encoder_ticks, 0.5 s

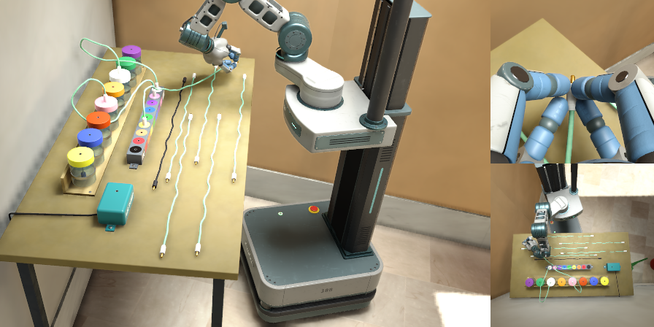R joints 68 -55 47 110 60 50 -127, 269 -401 73, -69 -41 -60, 1 82 -57, 15, tips 0 -16 155, 12 0 153, 0 18 156, -19 0 156. Torso joints 581. Base. Camera 729 1456 1049, -22 -76 -61, -97 23 6
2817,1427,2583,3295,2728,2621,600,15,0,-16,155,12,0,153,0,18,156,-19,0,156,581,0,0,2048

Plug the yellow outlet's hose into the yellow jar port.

2816,1428,2585,3294,2729,2621,600,0,0,-16,155,12,0,153,0,11,153,-13,0,153,581,0,0,2048
